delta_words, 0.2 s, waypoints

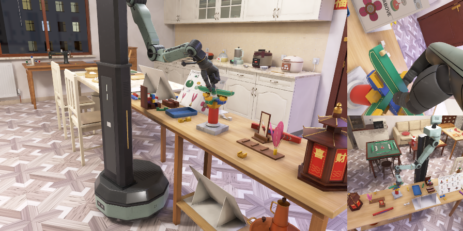R 232 305 1475, 28 91 -30, 58 9 81, 5, tips 24 38 149, 22 70 150, 8 53 79, -13 49 70. Base. Camera 556, 1 31 95, 100 -2 0

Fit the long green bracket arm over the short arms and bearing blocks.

R left 1 tipaway 1 close 5t503528490i505473488m500500500r500500501 B500500500
